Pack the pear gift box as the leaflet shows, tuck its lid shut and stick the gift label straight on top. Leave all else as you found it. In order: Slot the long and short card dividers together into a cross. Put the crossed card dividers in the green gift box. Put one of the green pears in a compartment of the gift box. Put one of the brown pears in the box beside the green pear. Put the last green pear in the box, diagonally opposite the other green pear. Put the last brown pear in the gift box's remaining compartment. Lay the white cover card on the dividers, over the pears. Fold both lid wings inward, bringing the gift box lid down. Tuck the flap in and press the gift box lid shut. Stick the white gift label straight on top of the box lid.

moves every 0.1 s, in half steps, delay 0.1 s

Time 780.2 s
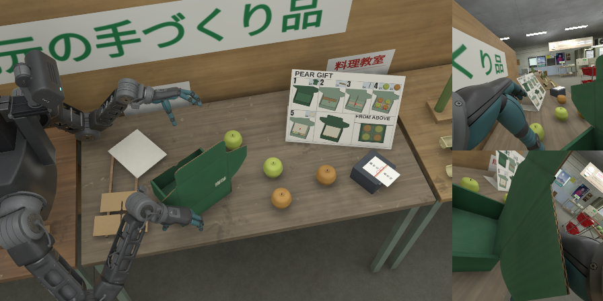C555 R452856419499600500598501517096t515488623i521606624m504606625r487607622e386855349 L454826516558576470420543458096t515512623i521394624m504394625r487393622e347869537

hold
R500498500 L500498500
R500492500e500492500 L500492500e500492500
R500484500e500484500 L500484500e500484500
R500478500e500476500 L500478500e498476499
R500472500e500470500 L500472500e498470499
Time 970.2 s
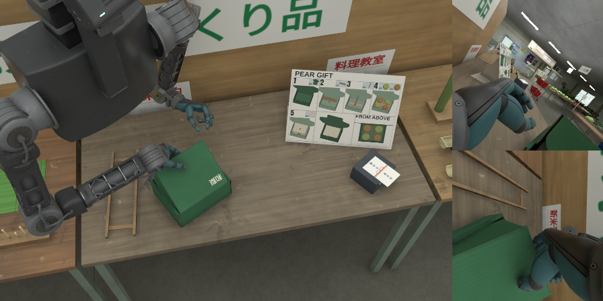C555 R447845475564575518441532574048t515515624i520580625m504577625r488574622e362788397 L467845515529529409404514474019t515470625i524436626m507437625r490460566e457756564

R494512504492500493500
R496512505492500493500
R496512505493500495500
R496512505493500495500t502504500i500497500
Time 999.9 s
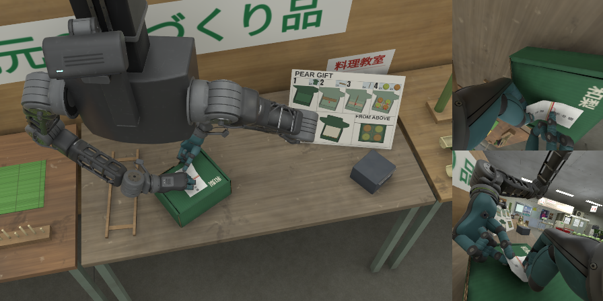C555 R456862466546582535589455488000t521544581i517549625m506544574r490540566e337807488 L452857477463532412538419455000t515461625i517449626m507456568r490458561e550789471

Lt501493498m500500499r500500499
Lt501492497i501507497m500500498r500500498
Lt501491497i502508497r500499498
Ri501493497 Lt500491497i501509497m500499497r500499498
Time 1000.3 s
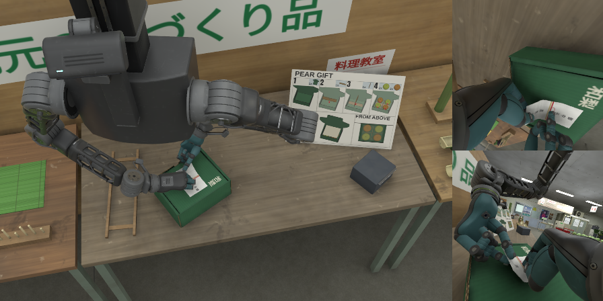C555 R456862466546582535589455488000t521544581i517550625m506544574r490540566e337807489 L451857477463532412538419455000t516460624i517448626m507456566r490458559e550789471

Ri501492497 Li501510497r500499498
Lm500499498r500499498
hold
hold
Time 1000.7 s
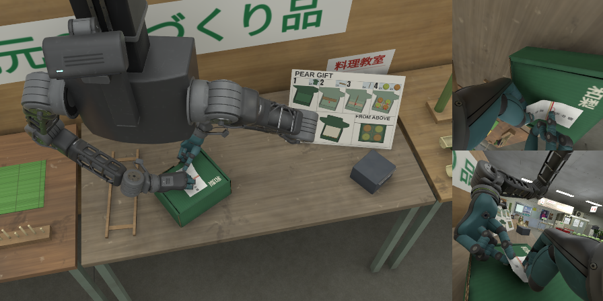C555 R456862466546582535589455488000t521544581i517550625m506544574r490540566e337807489 L452857477463532412538419455000t516460625i517449626m507455564r490457557e550789471

Lt500495499i501505499
Lt500499500i500501500
Ri502491497 Lt500502500i500498500
Lt500504499i499495500
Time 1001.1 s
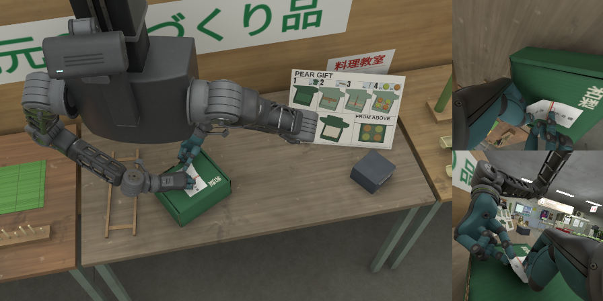C555 R456862466546582535589455488000t521544581i517550625m506544574r490540566e337807489 L452857477463532412538419455000t516462625i517449626m507455564r490457556e550789471

Ri502490496 Lt499510499i498487499m500501503r500501503
Lt500510499i498483499m500501506r500501505
Lt500505500i499485497m500500506r500501505
Ri500495498 Li499491497r500501505
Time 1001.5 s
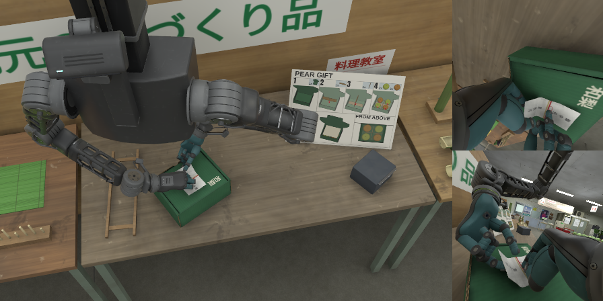C555 R456862466546582535589455488000t521544581i518544623m506544574r490540566e337807489 L452857477464531412538419455012t515471624i515432625m507456569r490458561e550789471

Lm499500502r500501504
Ri500497499 Lt500499500i499500499m499501504r500502504
Li499501500m500500502r500501502
Li499503501m500500502
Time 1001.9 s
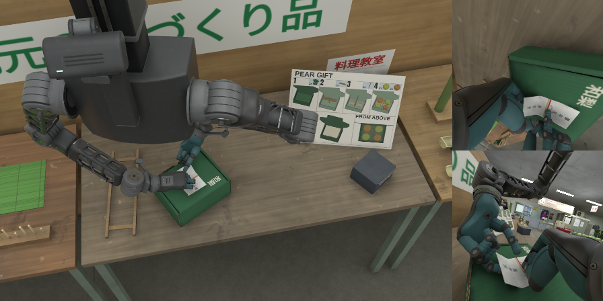C555 R456862467546582535589456488000t521544580i518545624m506544574r490540566e337807489 L451857477464531412538419455012t516470624i515430623m506456573r490460566e550789471

Ri500497499 L495498513i499504501m500500502
L483498526i500505501
Ri500498499 L473498536i500505501
L467496545502500501500i500504500
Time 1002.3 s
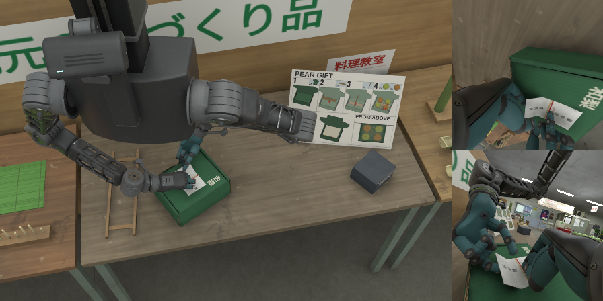C555 R456862467546582536589456488000t521544580i518543623m506544574r490540566e337807489 L449857480464531412538419456010t515470624i515435625m506457574r490460566e547791473

Ri500499499 L466488547i499503500
L466478547
Ri500499500 L463464550
L456450556i500499500
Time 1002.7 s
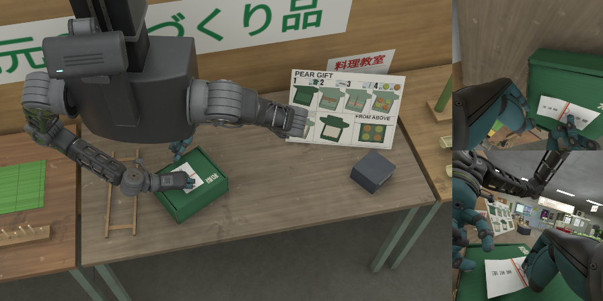C555 R455862467546582536589456488000t521543581i518543623m506544574r490540566e337807489 L442853490464531412538419455008t515470624i515437625m506456574r490460566e541793481

Ri499501500 L464454546i500499500
L482476523
Ri499502501 L497494503
hold
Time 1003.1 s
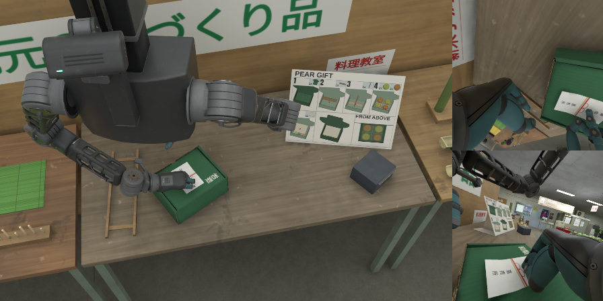C555 R455862467546582536589456488000t521543580i518544623m506544574r490540566e337807489 L437847496464532412538419455009t516470624i515436625m506456574r490460566e537793486

Ri499503501
R503504499i499504501
R503502499
R499502502
R494502510i499505502
R485502522
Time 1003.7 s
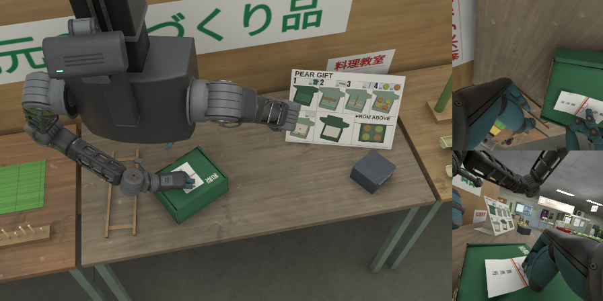C555 R455862467545582535589456488000t521544581i517546624m506544574r490540566e336806489 L437847496464532412538419455009t516470624i515436625m506456574r490460566e538793486

R479502532i498505502
R473502536i499503501
R472502538
R472502534i499502500
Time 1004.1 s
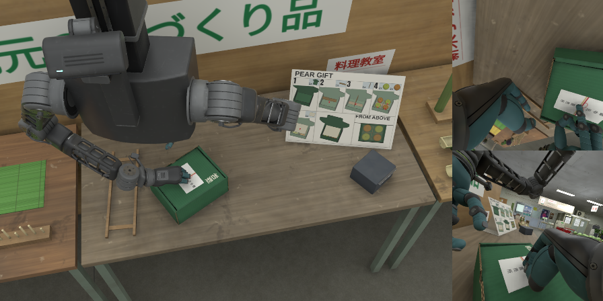C555 R449862474545582535589456488000t521544581i516552626m506544574r490540566e331803492 L437847496464532412538419455009t516470624i515436625m506456574r490460566e538793486

R471502523i500499500
R472502506i500497499
R474504483i500498499
R485504468
